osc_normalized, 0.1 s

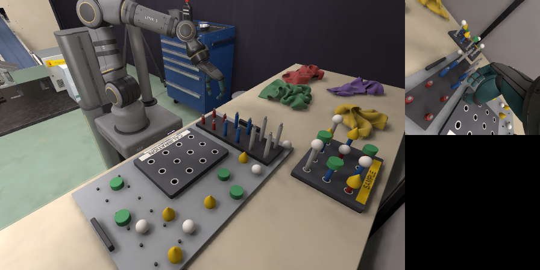R 352 199 179, 0 0 -100, 100 8 0, 27, tips 13 20 105, 20 59 105, 5 59 105. Base. Camera 799 -297 514, -57 55 -61, 70 71 -1

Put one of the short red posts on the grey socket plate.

[0.001, -0.001, -0.013, 0.000, 0.000, 0.000, 0.34, 0.000, 0.000, 0.000, 0.000, 0.000, 0.000, 0.000, 0.000, 0.000, 0.000, 0.000, 0.000]
